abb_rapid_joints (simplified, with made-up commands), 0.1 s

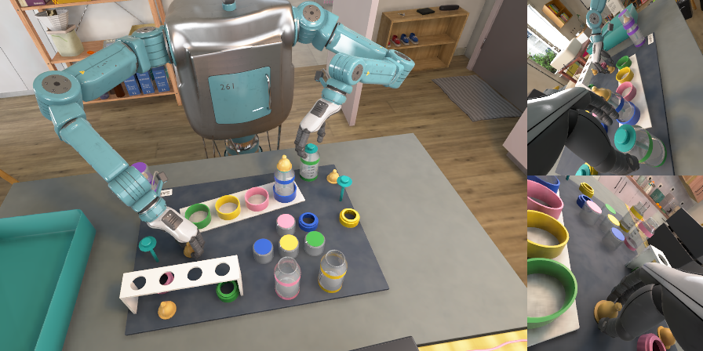R joints 107 49 -121 88 107 -28 -17, 586 -241 27, 0 -1 -100, 70 72 0, 24, tips 15 26 124, 21 66 125, 4 65 125. L joints 64 52 -47 130 75 -77 7, 424 138 135, 0 1 -100, -50 87 0, 64, tips 15 -7 124, 21 -87 126, 4 -86 126. Torso joints 237. Base. Camera 1061 -136 734, -68 14 -72, 25 97 -5
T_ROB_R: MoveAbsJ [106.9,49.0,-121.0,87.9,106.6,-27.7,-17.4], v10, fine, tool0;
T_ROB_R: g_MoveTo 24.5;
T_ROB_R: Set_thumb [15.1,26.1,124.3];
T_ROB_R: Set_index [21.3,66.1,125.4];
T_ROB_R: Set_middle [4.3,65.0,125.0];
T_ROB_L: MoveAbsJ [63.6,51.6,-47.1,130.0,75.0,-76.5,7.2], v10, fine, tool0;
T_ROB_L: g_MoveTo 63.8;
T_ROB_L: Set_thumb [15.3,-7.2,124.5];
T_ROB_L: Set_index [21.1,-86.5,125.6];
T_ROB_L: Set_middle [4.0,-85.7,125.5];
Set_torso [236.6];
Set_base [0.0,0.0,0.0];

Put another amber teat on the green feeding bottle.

T_ROB_R: MoveAbsJ [107.4,49.2,-120.9,88.2,106.6,-28.1,-17.2], v20, fine, tool0;
T_ROB_R: g_MoveTo 9.5;
T_ROB_R: Set_thumb [16.1,34.0,123.3];
T_ROB_R: Set_index [21.1,60.3,124.2];
T_ROB_R: Set_middle [4.3,62.9,124.6];
T_ROB_L: MoveAbsJ [64.2,51.4,-46.9,129.8,75.5,-77.0,7.3], v30, fine, tool0;
T_ROB_L: g_MoveTo 63.4;
T_ROB_L: Set_thumb [15.4,-7.4,124.5];
T_ROB_L: Set_index [21.2,-85.9,125.9];
T_ROB_L: Set_middle [4.1,-85.5,125.5];
